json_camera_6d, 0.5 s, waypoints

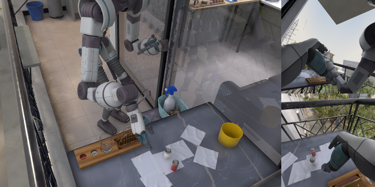R 48 224 1131, 49 70 51, -13 64 -76, 49, tips 22 11 153, 22 107 155, 8 54 92. L 14 -290 1511, -81 46 -36, -32 16 93, 119, tips 21 14 152, 30 -130 154, 6 -130 154. Base. Camera 1767, 5 -76 -65
{"right": {"position": [0.048, 0.224, 1.131], "rotation": [0.862, -0.306, -0.404, -0.127, 0.642, -0.756], "gripper": 0.049, "thumb": [0.022, 0.011, 0.153], "index": [0.022, 0.107, 0.155], "middle": [0.008, 0.054, 0.092]}, "left": {"position": [0.014, -0.290, 1.511], "rotation": [-0.490, -0.871, -0.018, -0.321, 0.161, 0.933], "gripper": 0.119, "thumb": [0.021, 0.014, 0.152], "index": [0.030, -0.130, 0.154], "middle": [0.006, -0.130, 0.154]}, "base": [0.000, 0.000, 0.000]}

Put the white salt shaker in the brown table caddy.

{"right": {"position": [0.116, 0.264, 1.154], "rotation": [0.886, -0.317, -0.339, -0.057, 0.651, -0.757], "gripper": 0.049, "thumb": [0.022, 0.011, 0.153], "index": [0.022, 0.105, 0.155], "middle": [0.008, 0.054, 0.093]}, "left": {"position": [0.014, -0.289, 1.511], "rotation": [-0.490, -0.872, -0.018, -0.321, 0.161, 0.933], "gripper": 0.119, "thumb": [0.021, 0.013, 0.152], "index": [0.030, -0.130, 0.154], "middle": [0.006, -0.130, 0.154]}, "base": [0.000, 0.000, 0.000]}
